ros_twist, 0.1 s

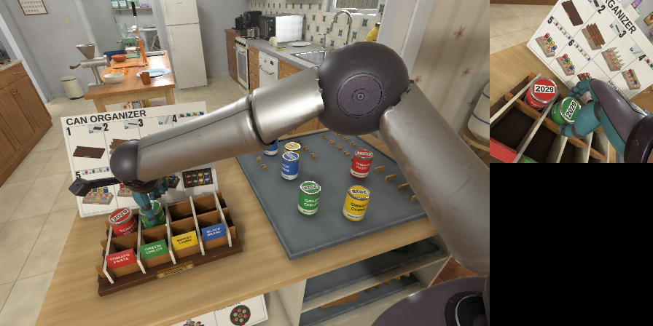R 525 497 97, 0 1 -100, 99 10 0, 63, tips 15 7 124, 24 85 125, 6 86 125, -10 42 60, -22 40 55. Base. Camera 32 382 528, 79 -22 -57, -30 -95 -5

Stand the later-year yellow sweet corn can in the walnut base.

twist: {linear: {x: -0.003, y: -0.006, z: 0.073}, angular: {x: 0.00, y: 0.00, z: 0.00}}
gripper: {position: 0.061}
thumb: {thumb_x: 0.000, thumb_y: 0.000, thumb_z: 0.000}
index: {index_x: 0.000, index_y: 0.000, index_z: 0.000}
middle: {middle_x: 0.000, middle_y: 0.000, middle_z: 0.000}
ring: {ring_x: -0.004, ring_y: 0.000, ring_z: 0.013}
little: {little_x: 0.001, little_y: -0.003, little_z: 0.009}
cmd_vel: {linear: {x: 0.000, y: 0.000}, angular: {z: 0.00}}
